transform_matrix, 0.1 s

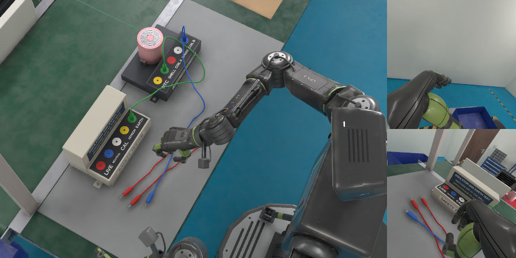R 484 6 88, 10 19 -98, 97 19 13, 11, tips 18 29 107, 17 65 108, 6 43 74, -10 40 66, -21 39 59. L 453 445 464, 86 5 -52, 1 -100 -8, 96, tips 15 12 123, 21 -106 124, 4 -106 125, -13 -107 122, -28 -104 102. Base. Camera 216 529 1546, 15 -40 -90, -90 -42 3
right matrix: -0.208 0.973 0.097 0.484 0.963 0.186 0.195 0.006 0.171 0.134 -0.976 0.088; gripper: 0.011; thumb: 0.018 0.029 0.107; index: 0.017 0.065 0.108; middle: 0.006 0.043 0.074; ring: -0.010 0.040 0.066; little: -0.021 0.039 0.059
left matrix: 0.518 0.013 0.855 0.453 -0.064 -0.996 0.054 0.445 0.853 -0.083 -0.515 0.464; gripper: 0.096; thumb: 0.015 0.012 0.123; index: 0.021 -0.106 0.124; middle: 0.004 -0.106 0.125; ring: -0.013 -0.107 0.122; little: -0.028 -0.104 0.102
base: 0.000 0.000 0.000

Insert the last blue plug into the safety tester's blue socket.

right matrix: -0.106 0.993 0.048 0.481 0.952 0.087 0.293 0.049 0.287 0.077 -0.955 0.072; gripper: 0.010; thumb: 0.017 0.028 0.106; middle: 0.006 0.044 0.074; ring: -0.010 0.041 0.066; little: -0.021 0.039 0.060
left matrix: 0.517 0.013 0.856 0.453 -0.065 -0.996 0.054 0.445 0.854 -0.084 -0.514 0.464
